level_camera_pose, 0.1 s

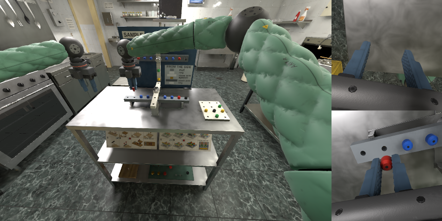R -198 302 628, 0 100 0, 100 0 -4, 17. L -430 290 577, 0 100 0, 99 0 -15, 50. Camera 431, 0 61 80, 100 -1 0
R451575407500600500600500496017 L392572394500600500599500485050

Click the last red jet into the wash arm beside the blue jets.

R449581407500600500600500496000
